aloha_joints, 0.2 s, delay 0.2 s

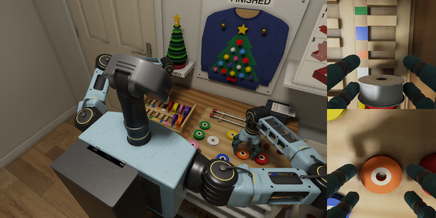R joints 84 67 -90 114 -94 86 -50, 433 -278 45, 0 0 -100, 11 -99 0, 55, tips 19 -36 131, 19 36 131, -19 36 131, -19 -36 131. L joints 111 32 -121 79 -75 81 42, 552 231 88, 0 16 -99, 100 3 0, 47, tips 19 32 131, 19 -32 131, -19 -34 131, -19 34 131. Torso joints 637. Base. Camera -216 -259 802, 63 40 -66, 51 -86 -4
[1.933, 0.566, -2.119, 1.382, -1.317, 1.406, 0.735, 0.42, 0.019, 0.032, 0.131, 0.019, -0.032, 0.131, -0.019, -0.034, 0.131, -0.019, 0.034, 0.131, 1.461, 1.177, -1.565, 1.985, -1.648, 1.495, -0.871, 0.49, 0.019, -0.036, 0.131, 0.019, 0.036, 0.131, -0.019, 0.036, 0.131, -0.019, -0.036, 0.131, 0.637, 0.000, 0.000, 0.000]

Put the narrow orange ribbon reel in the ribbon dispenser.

[1.900, 0.563, -2.128, 1.380, -1.335, 1.372, 0.743, 0.43, 0.019, 0.032, 0.131, 0.019, -0.032, 0.131, -0.019, -0.011, 0.126, -0.019, 0.010, 0.126, 1.415, 1.168, -1.588, 1.970, -1.691, 1.441, -0.871, 0.37, 0.019, -0.028, 0.131, 0.019, 0.028, 0.131, -0.019, 0.028, 0.131, -0.019, -0.028, 0.131, 0.637, 0.000, 0.000, 0.000]
